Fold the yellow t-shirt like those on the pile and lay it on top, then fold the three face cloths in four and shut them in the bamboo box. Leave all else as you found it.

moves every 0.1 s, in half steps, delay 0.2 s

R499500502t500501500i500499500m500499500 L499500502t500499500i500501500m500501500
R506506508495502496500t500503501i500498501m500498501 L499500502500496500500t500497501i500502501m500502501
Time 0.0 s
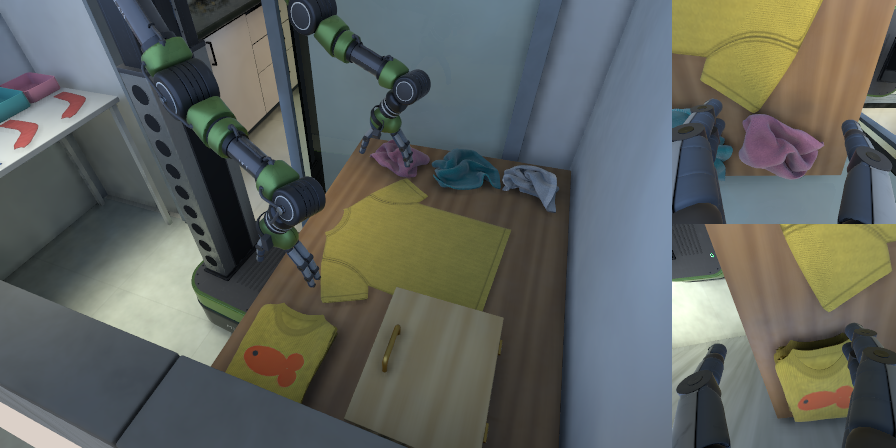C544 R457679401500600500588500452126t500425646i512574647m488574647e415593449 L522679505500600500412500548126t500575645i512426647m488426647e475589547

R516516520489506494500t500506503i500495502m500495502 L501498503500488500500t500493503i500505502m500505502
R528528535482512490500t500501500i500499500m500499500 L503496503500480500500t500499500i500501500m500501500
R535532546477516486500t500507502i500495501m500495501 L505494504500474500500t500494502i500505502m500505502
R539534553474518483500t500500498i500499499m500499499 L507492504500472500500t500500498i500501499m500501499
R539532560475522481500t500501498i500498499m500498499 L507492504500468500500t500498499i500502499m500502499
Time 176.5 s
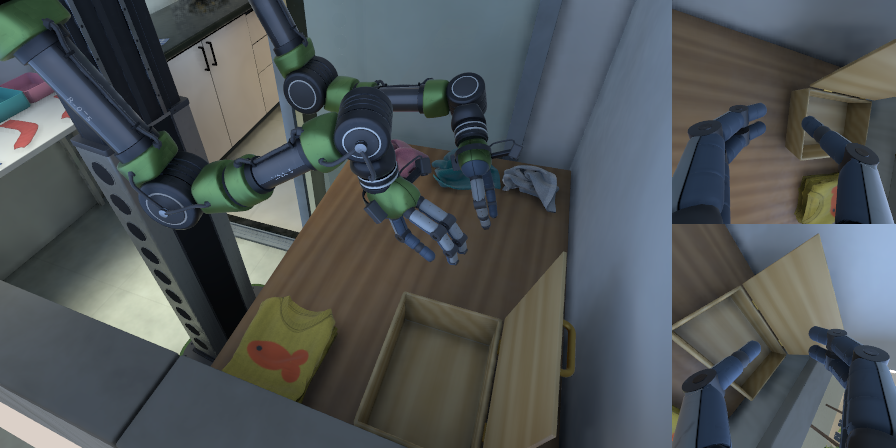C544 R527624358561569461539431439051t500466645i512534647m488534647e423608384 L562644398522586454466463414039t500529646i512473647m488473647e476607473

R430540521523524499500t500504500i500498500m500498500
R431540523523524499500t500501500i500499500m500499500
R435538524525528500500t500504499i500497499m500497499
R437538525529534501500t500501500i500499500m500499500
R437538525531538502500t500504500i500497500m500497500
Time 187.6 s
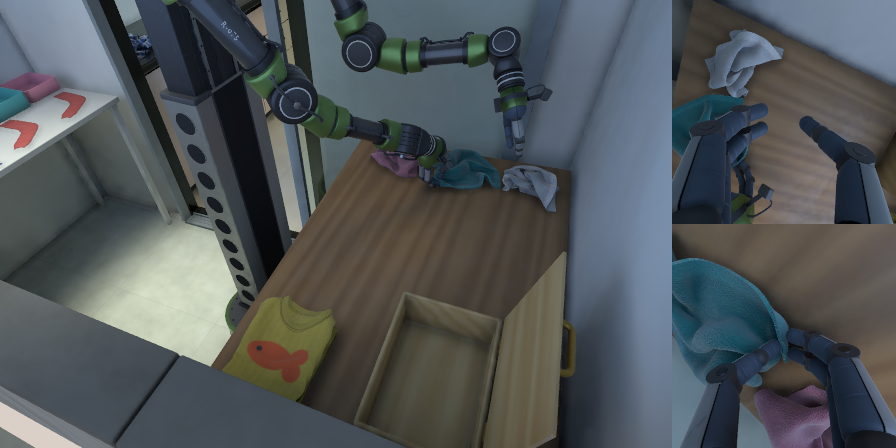C544 R561699499525596516420529447004t500489644i512511646m488510646e466602456 L601654470524596483485486402034t500526646i512474647m488475647e509608526

Rt500515492i500487495m500488495
Rt500516491i500486494m500486494
R500504500t500517491
Ri500486494
Rm500487494
R498502499m500486494
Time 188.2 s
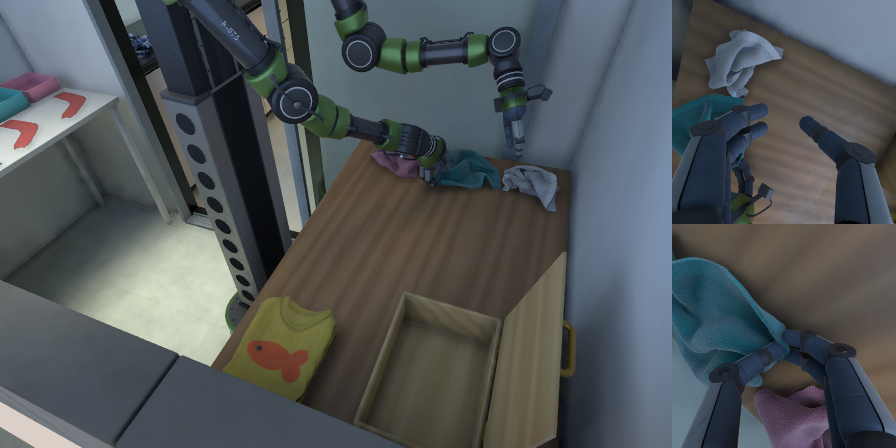C544 R561699499525596516420529447000t500494642i512506644m488506644e466602456 L601654470524596483485486402034t500526646i512474647m488475647e509608526

Ri500486493
Rt500518490
hold
hold
R496494499 L497504501504506495500
R494488498 L495506503510514491500
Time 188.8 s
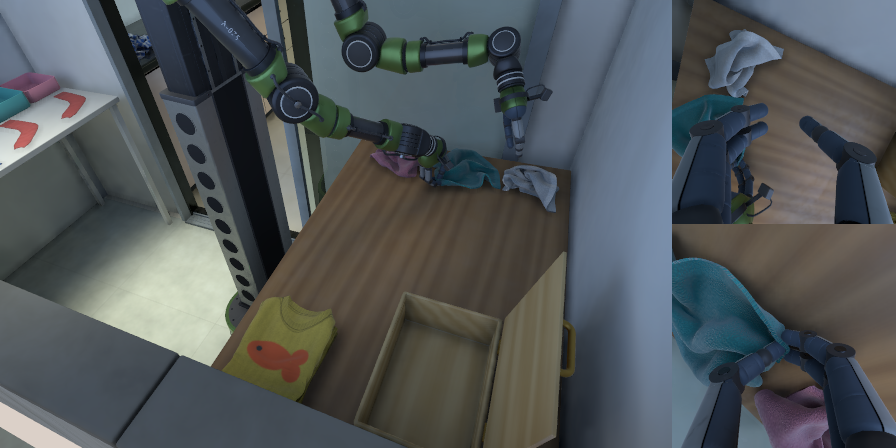C544 R561699499525596516420529447000t500494642i512506644m488505644e466602456 L601654470524596483485486402034t500526646i512474647m488475647e509608526

R491482495 L495510503513520487500
R490478492 L494510504516522484500
R487480489 L494512504517524482500
R486484487 L492512504517526482500
R482488485499494502500 L493512502517528480500
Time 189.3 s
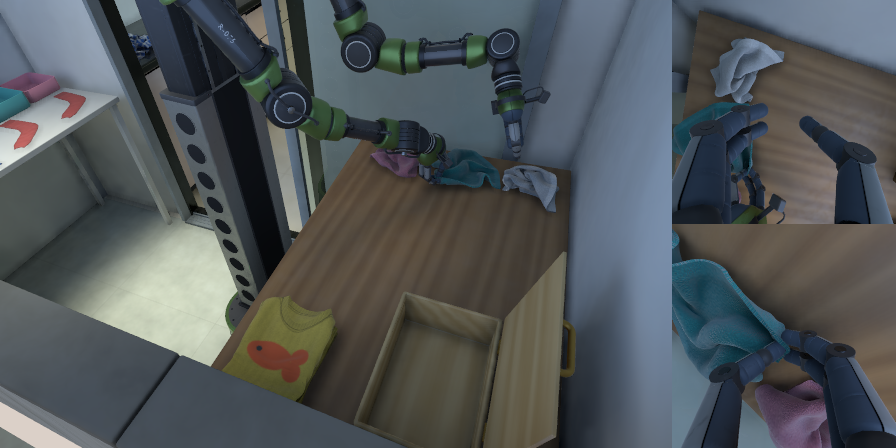C544 R560696498525596516420529447000t500494642i512506644m488505644e461605454 L601655471530595487474495404034t500526646i512474647m488475647e508608525

R480492483497486503500 L493512502519530481500i500501500
R475494479497480503500 L493512502519532481500
R470494475495476503500 L491512501519534481500
R465494471495474503500 L491512501519536481500
R460496468494474504500 L490510499521538482500
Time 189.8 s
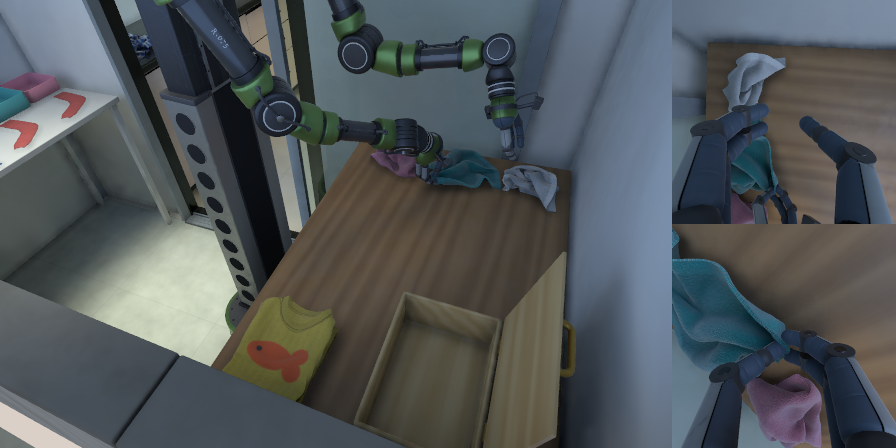C544 R556694495522596516425527440000t500494642i512506644m488505644e456608451 L600657472539592492455511411034t500526646i512475647m488475647e506608525

R457496464494474504500 L490510499521538482500
R452498461494476504500 L488510498521538482500
R451498458496476505500 L489510496521540482500
R447498457496476505500 L487508496521542482500
R447498457496476505500 L485508495521544482500
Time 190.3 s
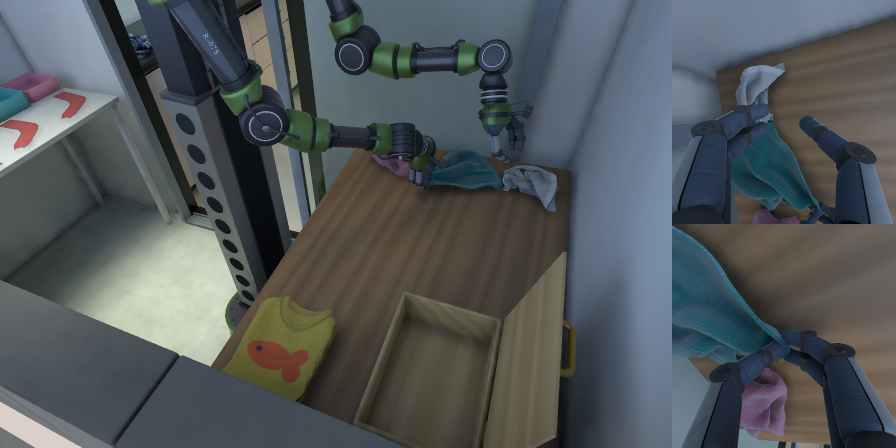C544 R548693488517597516435523428000t500494642i512506644m488505644e449610447 L599659472548587493437529428034t500526646i512475647m488475647e504609524

R445498456494474504500 L482510496520544484500
R445500456494474504500 L480510495522544484500
R447498457494474504500 L479510493522544486500
R446500459494476504500 L479510493522544486500
R450500460494476504500 L479510493521546488500
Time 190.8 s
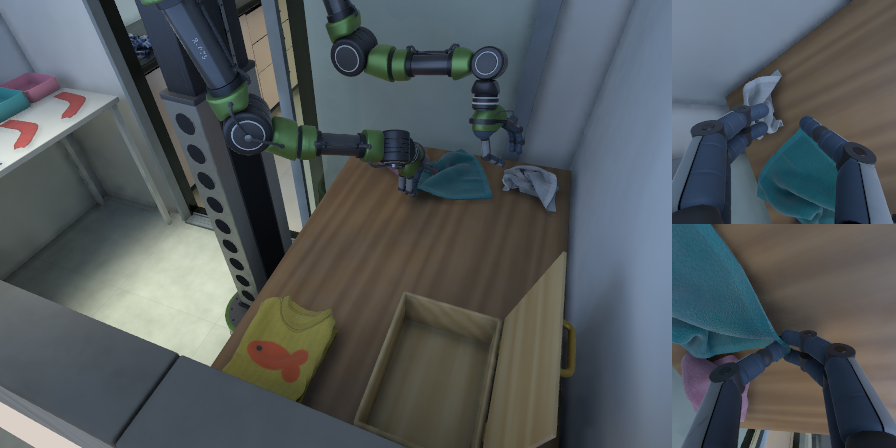C544 R537693479511598515447519417000t500494642i512506644m488505644e442612443 L596661471555583489424545453034t500526646i512475647m488475647e502610524

R451502462494476504500 L477510494520546490500
R455500466494476504500 L475510494520546490500
R456500468494478504500 L472510495522546492500
R458500469495480503500 L470510494522546492500
R459502471495480503500 L468510494521546494500
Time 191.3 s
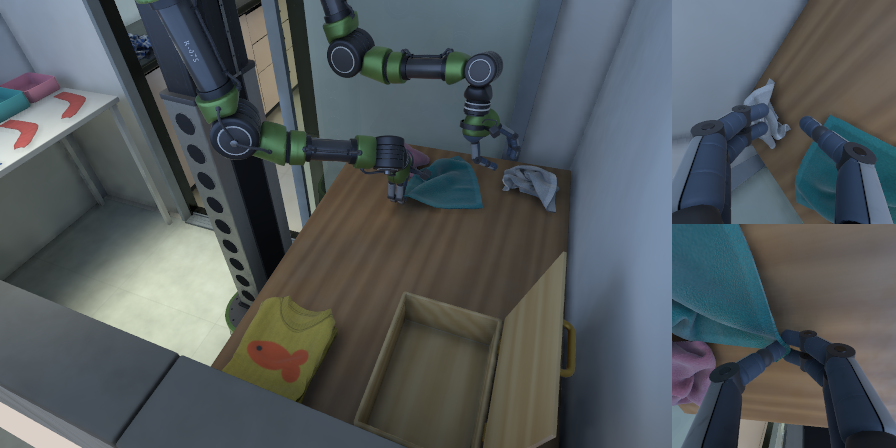C544 R528692472506599513461514409000t500494642i512506644m488505644e436613441 L592662469557580483418555485034t500526646i512475647m488475647e500610524

R459502471495482503500 L468512495521546494500
R462502475496482501500 L468512495520546496500
R462502475496482501500 L467512497520546496500
R462502475496482501500 L467512497520544498500
R462502475496484501500 L464512500519544500500
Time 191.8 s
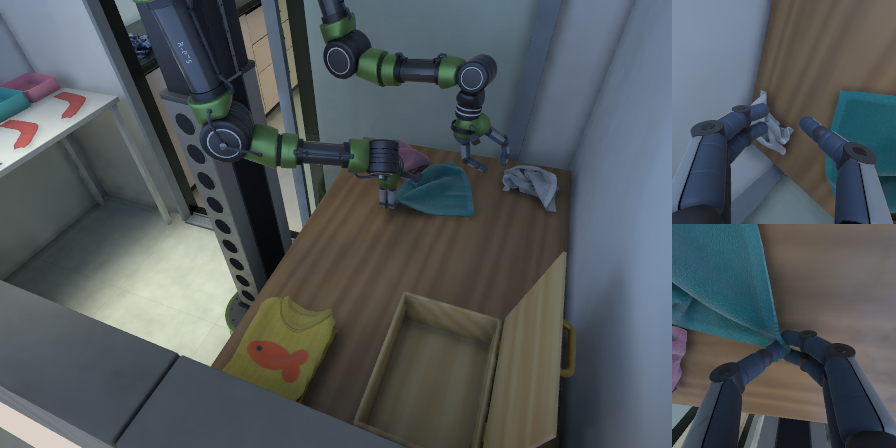C544 R521692467504599511472511405000t500494642i512506644m488505644e432614441 L586664468554581477420558518034t500526646i512475647m488475647e497611524

R462502476495484503500 L464512500519542500500
R462502476493484502500 L463512502518542502500t500499500m500501500
R463502477493482502500 L463512502518540502500
R464502475494482500500 L465510505518540504500
R463502477496482501500 L465510505518538504500
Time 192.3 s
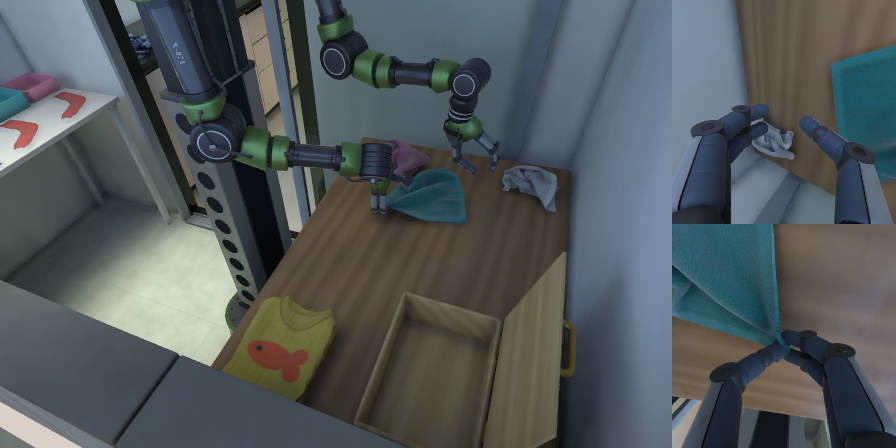C544 R514692462502600507483508402000t500494642i512506644m488505644e427614440 L579667468546584473429554546033t500525646i512475647m488475647e495611524

R463502477496482501500 L464510507518536504500
R465500478496482501500 L466510507517534506500
R467502480496482501500 L465508509515532505500
R467502480496482501500 L467508510515532505500
R466502482496484501500 L467508510515530507500
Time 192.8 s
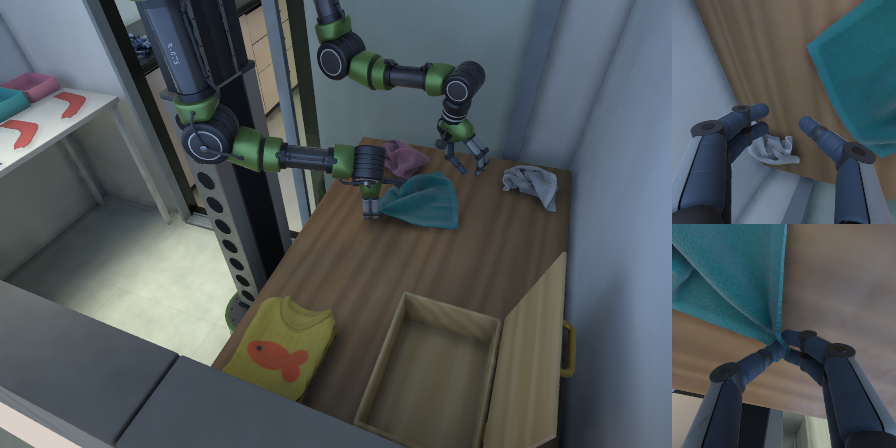C544 R507692457501600505495505400000t500494642i512506644m488505644e423614440 L573668469537589473442545568033t500525646i512475647m488476647e493612524

R468502481496484501500 L469508511515528507500
R466502482495484503500 L472506509515526507500
R468502483493482502500 L472506509513524506500
R469502485494484500500 L473506510511522506500
R479502489496488501500 L480504508507516504500
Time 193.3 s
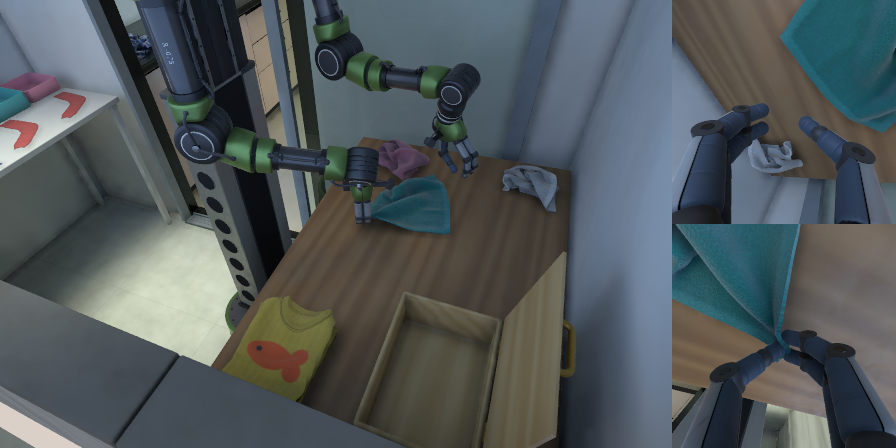C544 R501692454500600502506502400000t500494642i512506644m488505644e419614441 L567669471528593475454536581033t500525646i512475647m488476647e492612525

hold
hold
L497502501502502501500
hold
hold
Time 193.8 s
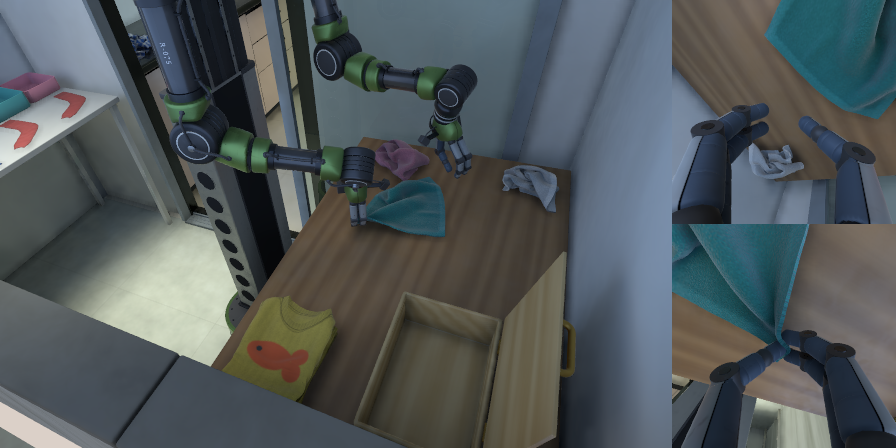C544 R499693452500600500511500401000t500494642i512506644m488505644e418614441 L564670472525594476459532585033t500525646i512475647m488476647e491612525

R497502501
R496502505 B501499500
R493502508 B503498500
R491502514 B506496500
R487502519 B509495500
R485502525 B511493500
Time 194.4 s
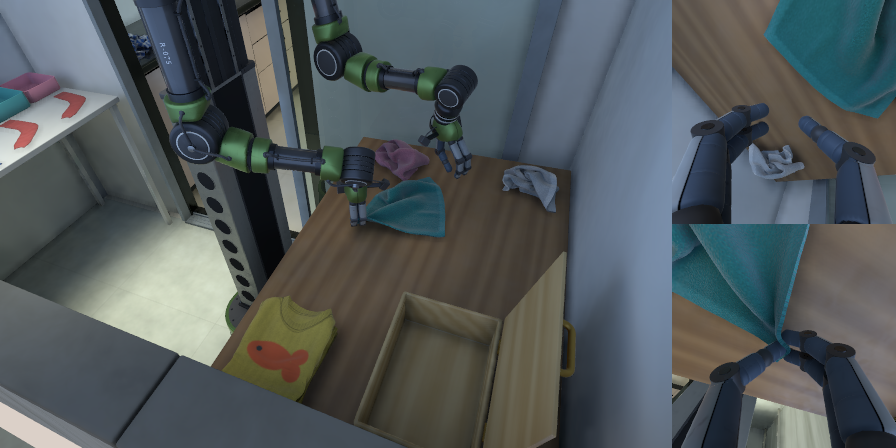C544 R499693452500600500511500401000t500494642i512506644m488505644e418614439 L565670471525594476460532586033t500525646i512475647m488476647e492612524

R483502530 B512493500
R482502534 B512492500
R479502537 B512492500
R477502537 B513492500
R480500535 B513492500
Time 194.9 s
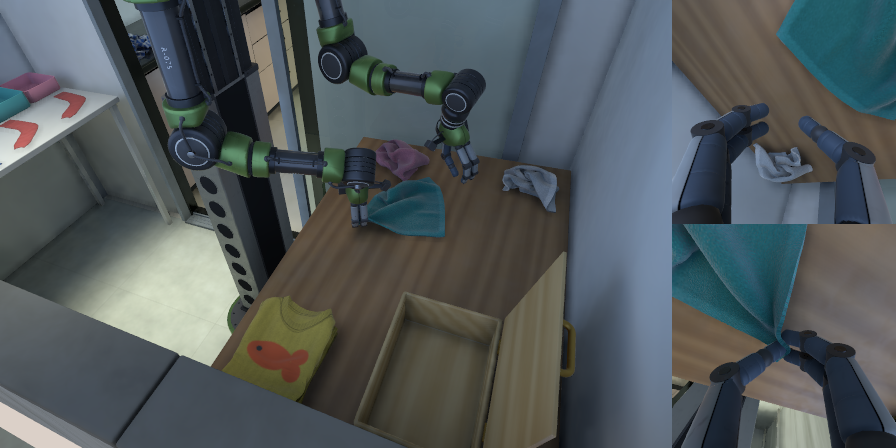C544 R499693451500600500511500401000t500494642i512506644m488505644e418614433 L568670465525594477460532586033t500525646i512475647m488476647e495612517

R480500533 B511493500
R483502530 B509494500
R483502526 B508495500
R487502521 B506496500
hold
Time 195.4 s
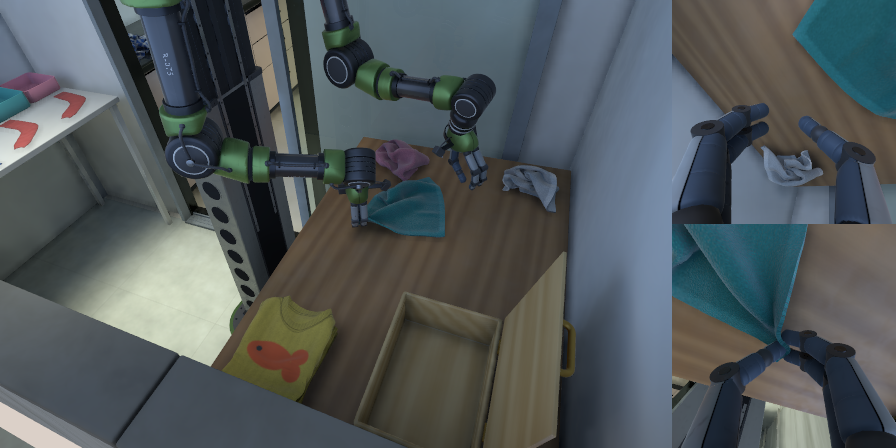C544 R499693451500600500511500401000t500494642i512506644m488505644e419613426 L572670459525594477460532586033t500525646i512475647m488476647e499612512

R496502507
hold
hold
hold
hold
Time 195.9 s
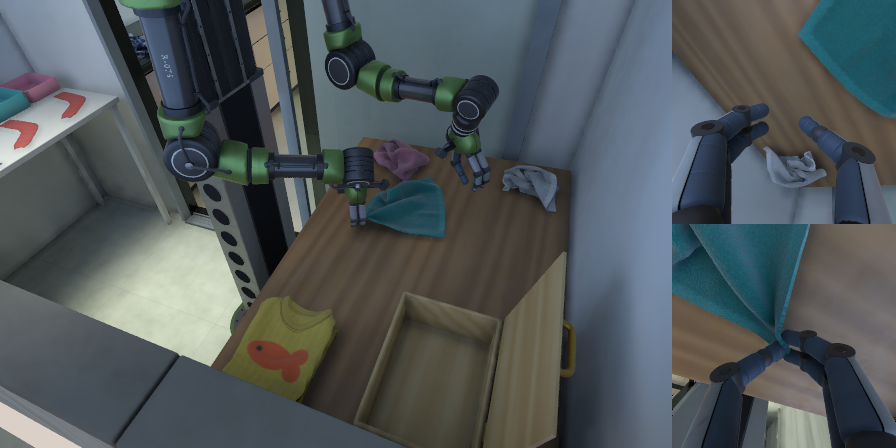C544 R498693452500600500511500401000t500494642i512506644m488505644e418613425 L572670458525594477460532586033t500525646i512475647m488476647e499612511

R500502500499500497500 L486512491506508502500i500501500
L473522485509514505500
R497502501497498495500 L463532479513520506500
R497502501498498493500 L460534476515524507500t500499500m500501500
R497502501497498491500 L460536476516526508500i500501500
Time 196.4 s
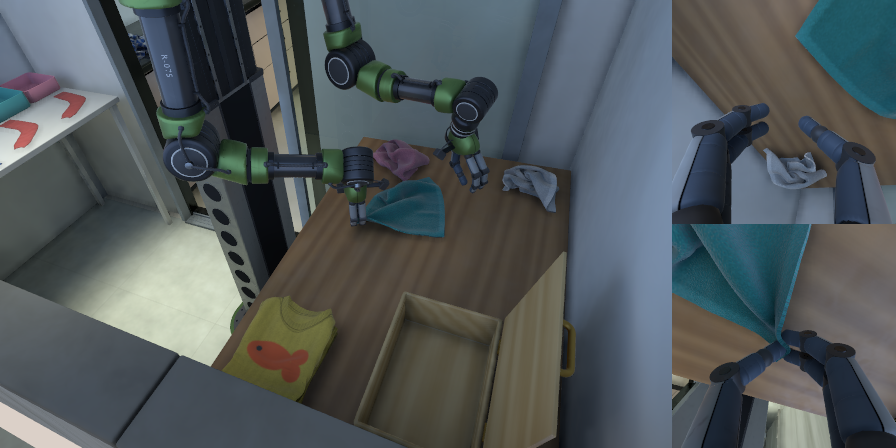C544 R498693452501600499511499401000t500494642i512506644m488505644e418613425 L570672457522595478463529588032t500525646i512476647m488476647e499612510

R497502501497498491500 L462534476516526508500
R497502501497498491500 L463534477516526508500
R498502499497498491500 L465534480515524507500t500499500m500501500
R498500499497498491500 L465534478515524507500
R497502501497496491500 L468534481515524507500
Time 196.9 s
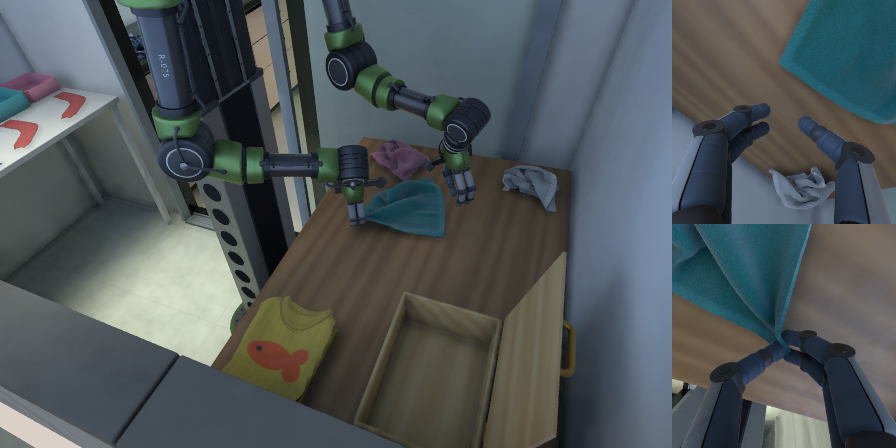C544 R498693453506600498512497401000t500494642i512506644m488505644e415613424 L563678452515598485477518596030t500524646i512477646m488477647e500611506

R497502501496496488500 L470534482516524508500
R497502501496496488500 L472532482516524508500i500501500
R497502501496498488500 L473532485516526508500
R497502501497498491500 L476532483515526507500
R497502501497498491500 L479532487515526507500
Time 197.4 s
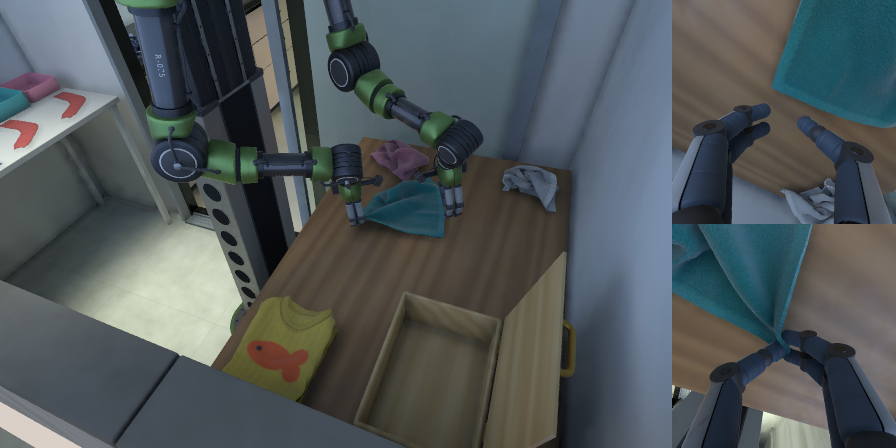C544 R498693452513599495514493401000t500495642i512506644m488505644e412612423 L557684449508599494492507599029t500523646i512477646m488477647e502609500

R497502501497498491500 L481532487515524507500t500499500m500501500
R497502501497498491500 L485530489516524508500i500501500
R497502501497498491500 L487530489515524507500
L489528490511518506500
R498502499498498493500 L489528494
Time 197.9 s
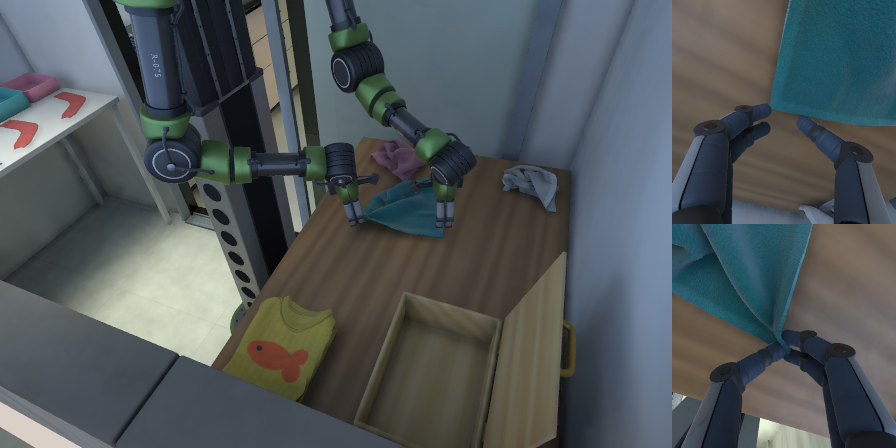C544 R498693452520598493515490402000t500495642i512506644m488505644e409611422 L553690446503600503509497600027t500523646i512478646m488478647e504607493

L491528495
L491528495
R499500502 L494528494
L493528496
L494528498
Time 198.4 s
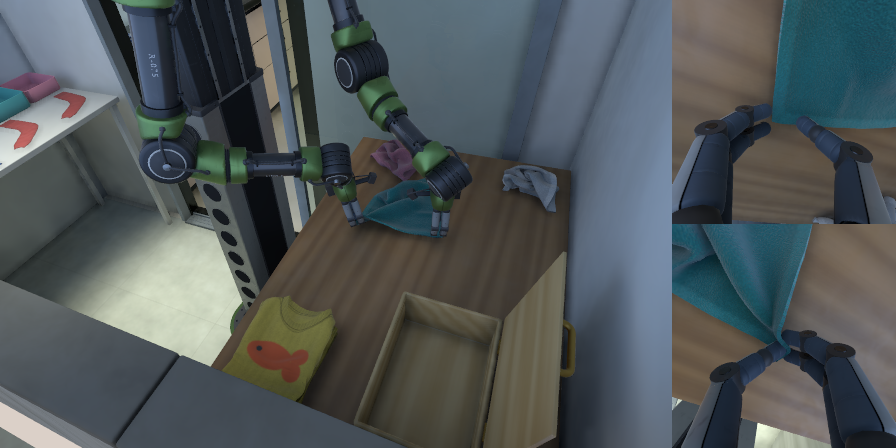C544 R498693452523597493515489402000t500495642i512506644m488505644e408611421 L551695445501600507515493599027t500523646i512479646m488478647e506605489

L496524499
L498518499
hold
hold
hold
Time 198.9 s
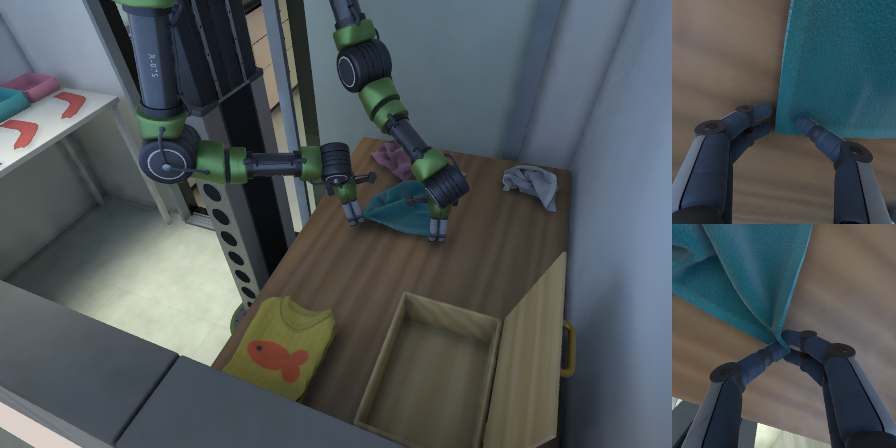C544 R498693452523597493515489402000t500495642i512506644m488505644e408611421 L551700444501600507515493599027t500523646i512479646m488478647e507603486

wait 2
L501504504t500496498i500503499m500503499
L500504506t500489496i500507498m500508498
Lt500485495i500511497m500511497
L500502506t500481492i500514495m500515495
L500502506t500482492i500515494m500515494
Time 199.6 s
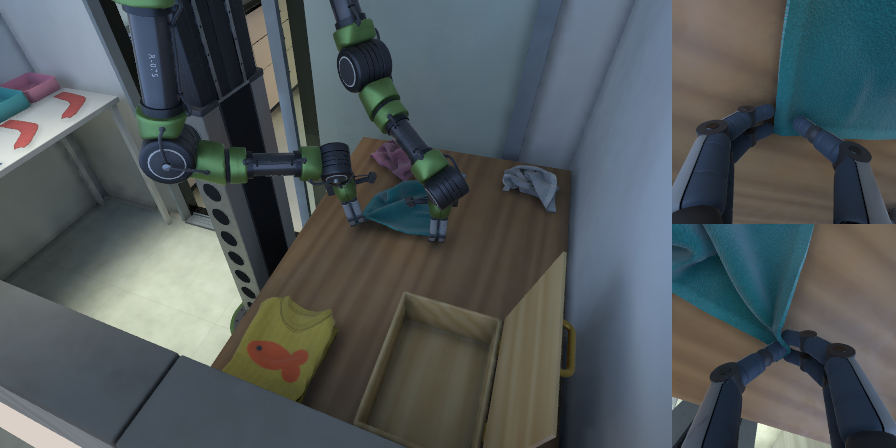C544 R498693452523597493515489402000t500495642i512506644m488505644e408611421 L551700445501600507515493599012t500513642i512484645m488485645e507604487

L500502506t500487494i500512496m500512495
L500500506m500511496
L500500506t500488495i500511496m500512496
L500500506i500511496
L500502506t500487494m500512495
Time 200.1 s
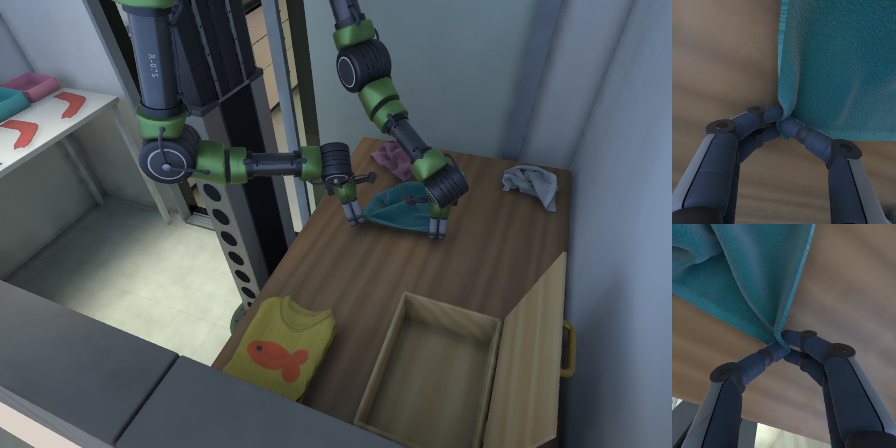C544 R498693452523597493515489402000t500495642i512506644m488505644e408611421 L551700446501600507515493599000t500506640i512491643m488491643e507604488

L500502506i500512495m500513494
L500502506t500486493i500513495
L500502506
Lm500514495
hold
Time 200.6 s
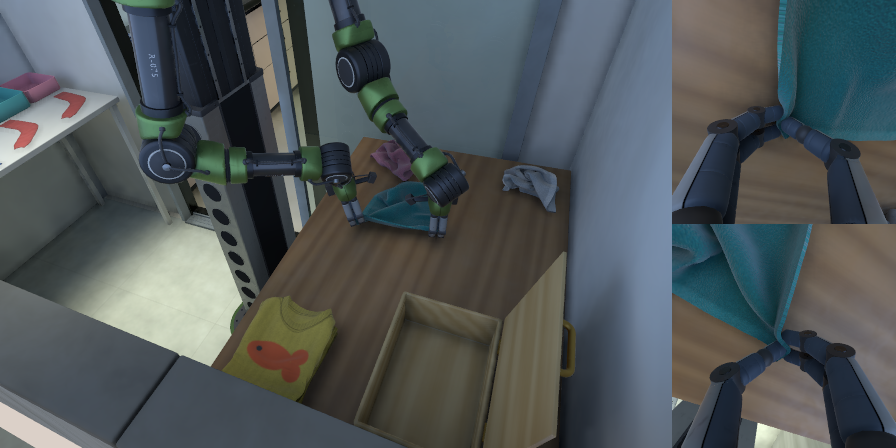C544 R498693452523597493515489402000t500495642i512506644m488505644e408611421 L551700447501600507515493599000t500506641i512492644m488491644e506605489

Li500513494m500514494
Lt500485492m500514494
Li500513494
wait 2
R498504499496498499500 L499490502496496501500
R499504497494496498500 L501476504494494500500
R498502493493494496500 L500466506489490501500
R499498491493492496500 L502460507487490500500
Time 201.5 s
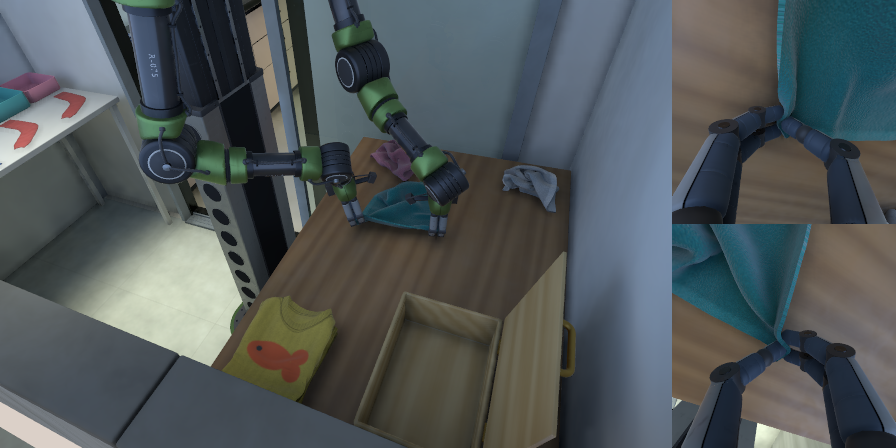C544 R498693452523597492516488402000t500495642i512506644m488505644e408611421 L551699447501600505513494599000t500506641i512492644m488491645e505606491

R498494489493492496500 L502462507487490500500
R498488487493492496500 L502462507486488497500
R499480485489490494500 L502464507485484495500
R499474483486486491500 L501464511482480492500
R501466479482484490500 L501462511478476490500
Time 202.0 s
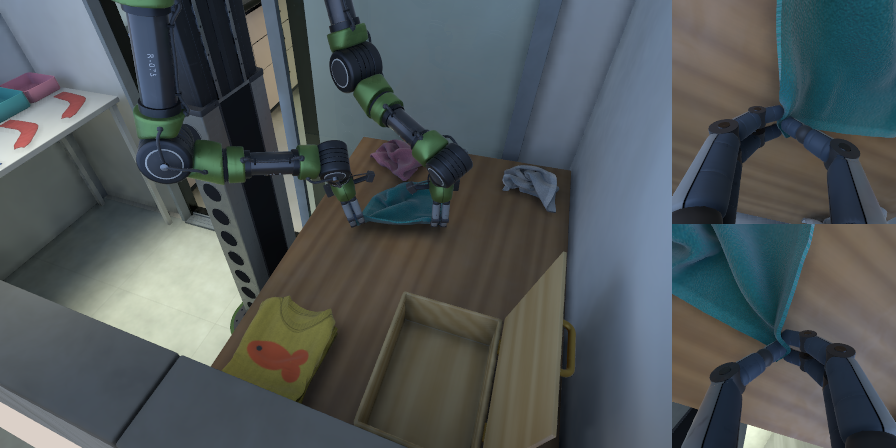C544 R498691450527596489520483404000t500495642i512506644m488505644e406611421 L551691448502600497506503600000t500506641i512492644m488491645e501609499

R500462475482484490500 L500460513477474488500
R502458469481484487500 L500458513477472488500
R505454466481484487500 L501456515477472488500
R506452464481484487500 L501452515477472488500
R509450461480484489500 L501450515477472488500m500515493
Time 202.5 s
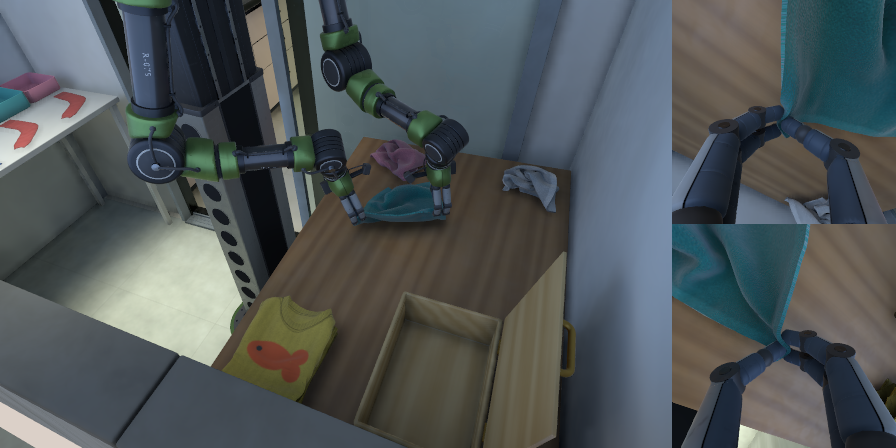C544 R499683445535592481529470409000t500495642i512506644m488505644e402609419 L552683450511598483490518598000t500506641i512492644m488491645e495612509

R510448459480484489500 L499448515477472488500
R510448457480484489500 L497448516477472488500
R512448458483484488500 L497446516477472488500
R514448458483484488500 L495446515477472488500i500513494
R516448459481484487500 L495446515477472486500
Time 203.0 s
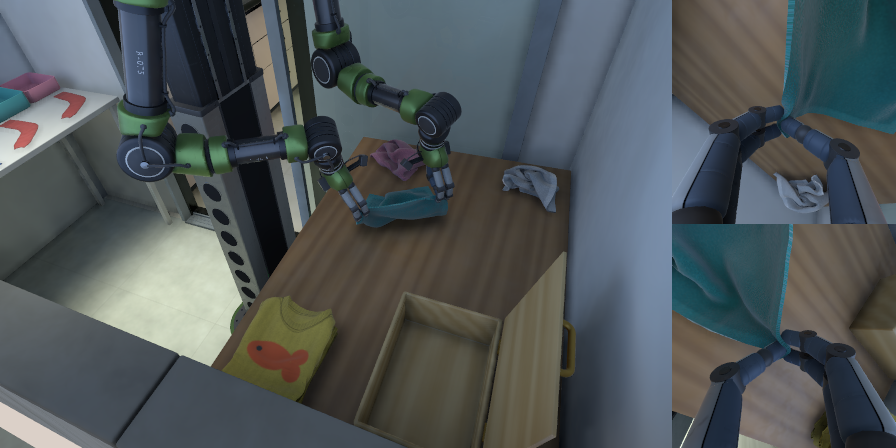C544 R501673437544586475536457417000t500495642i512506644m488505644e398608420 L552673453523593472474534591000t500505641i512492644m488491645e488614518

R515448461480484489500 L494450513477472486500
R515450463480484489500 L492452512477472486500
R514452465480486489500 L490452511477472488500
R515452467480486489500 L490452511477476488500
R515454467480488491500 L490454511479478489500
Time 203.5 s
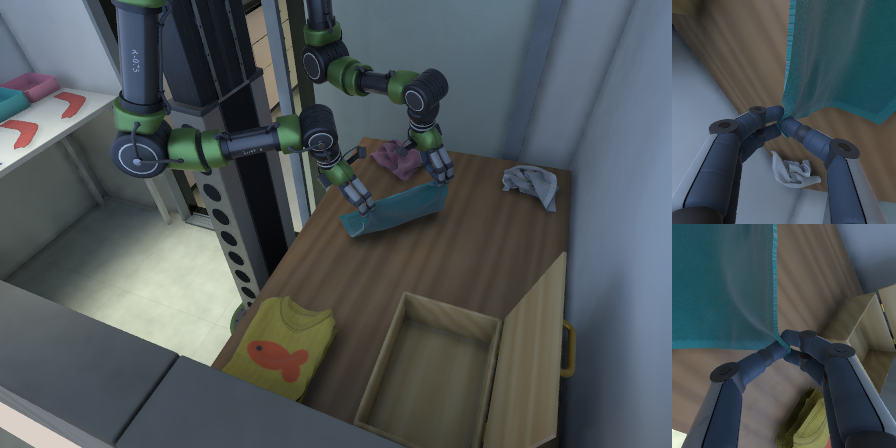C544 R504663429554579470540445427000t500495642i512506644m488505644e396607422 L551663455537585464462550578000t500505641i512492644m488491645e481614526

R517452468482488492500 L488454511480480489500
R519452468481488494500 L489452509482482490500
R519452468481488494500 L486452510482482490500
R521450469481488494500 L484452509482482490500i500513494
R519450468481488494500 L484452509482482490500
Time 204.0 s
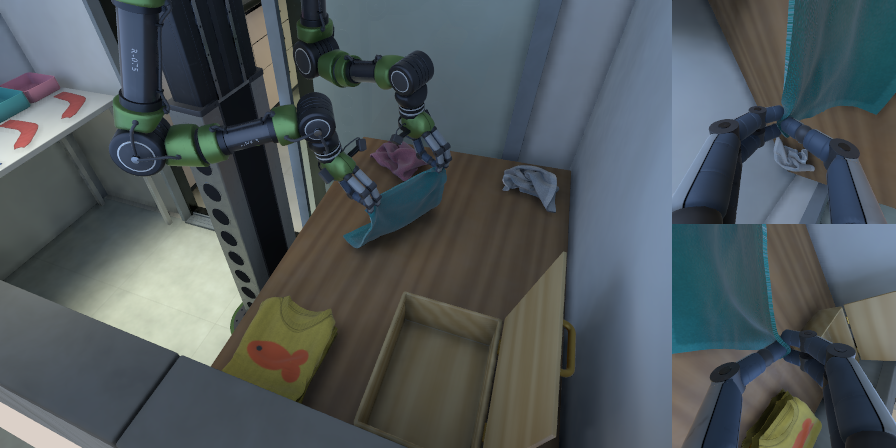C544 R507654423560573466543435437000t500495642i512506644m488505644e396607423 L550654456547578459457561567000t500505641i512492644m488491645e477614532

R521450469479490493500 L484450509482482490500
R520452471479490495500 L483452507482482490500
R522452474479490495500 L483452507482482490500
R521454475480488495500 L484456505480482489500
R521456475481488494500 L484458505480482489500
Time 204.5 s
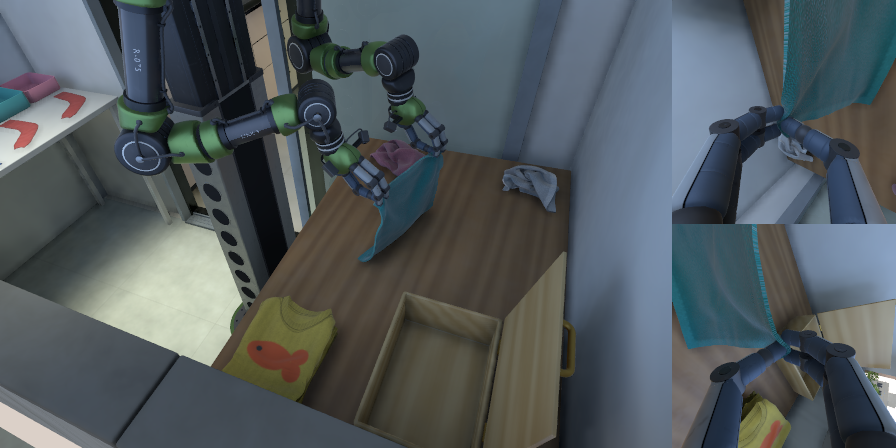C544 R512643417566565462544425450000t500495642i512506644m488505644e398608425 L547643458558569457454572552000t500505641i512492644m488491645e471612540

R518460479481488494500 L484460503480482489500
R517464480481488494500 L486462504483482488500
R514468484481488494500 L489468502483482488500
R513472486481490494500 L491472501483482488500
R510476489479490493500 L494478500480482489500
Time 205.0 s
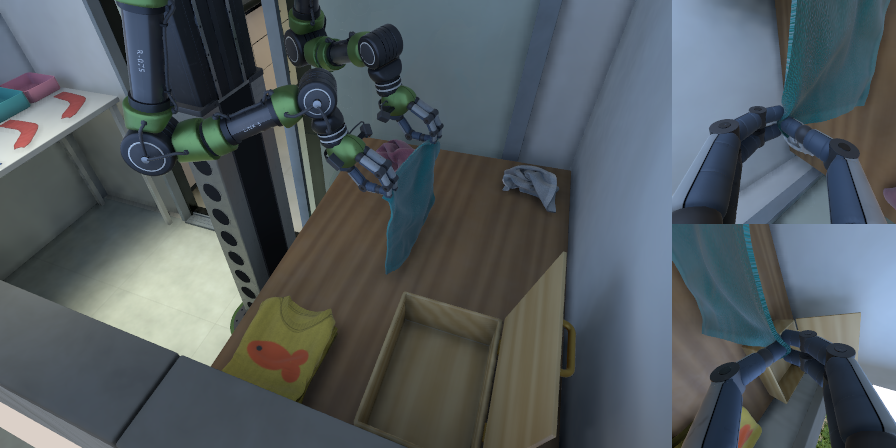C544 R516635413572557460545418464000t500495642i512506644m488505644e400609425 L544635459568559457454581537000t500505641i512492644m488491645e469610546

R509480492481490494500 L494482498482482490500
R506486496485492495500 L498486499
R503490497 L501490498493492496500
R503494497 L503494499
L503496499
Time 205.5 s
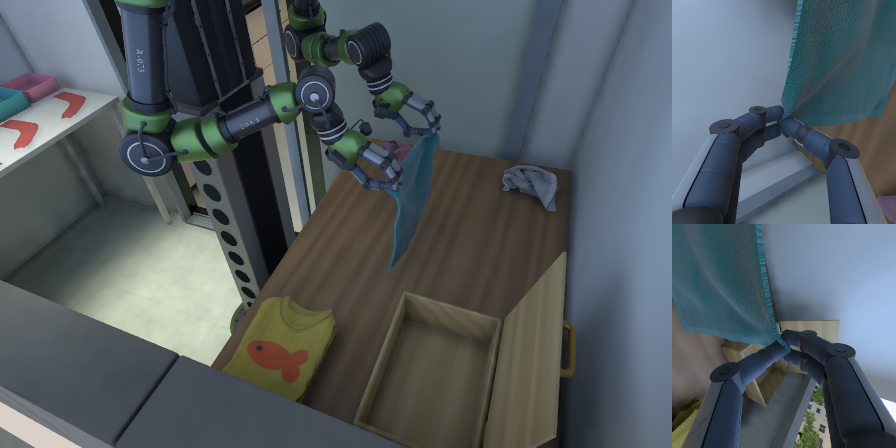C544 R518631411576550458543413475000t500495642i512506644m488505644e399609424 L544631459576551459456586525000t500505641i512492644m488491645e469609550

R501498498 L502498501498500499500
hold
hold
R500502500
hold
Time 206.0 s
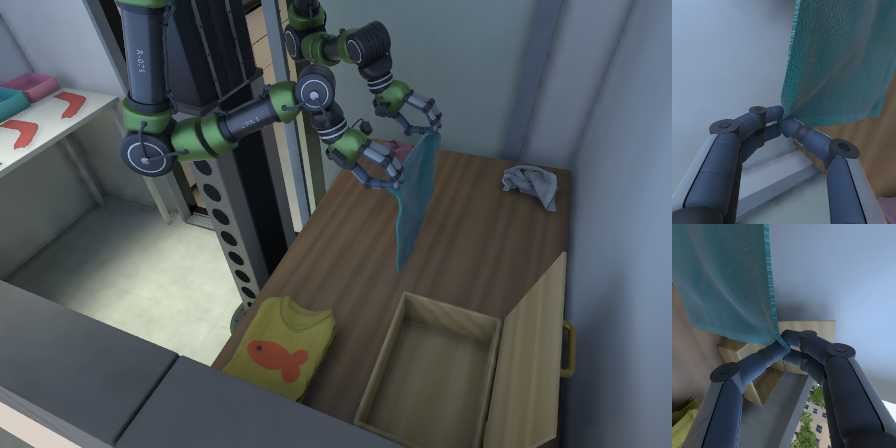C544 R518630410576549458543413476000t500495642i512506644m488505644e400609425 L544630459576550459456587524000t500505641i512492644m488491645e469609550

hold
hold
hold
L500502500
hold
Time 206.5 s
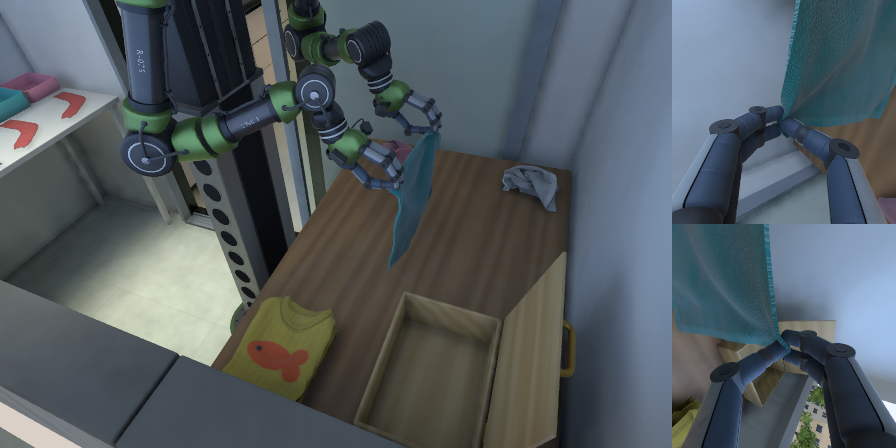C544 R518630410576549458543413476000t500495642i512506644m488505644e400609425 L544630459576550458456587524000t500505641i512492644m488491645e469609550

hold
hold
hold
hold
hold
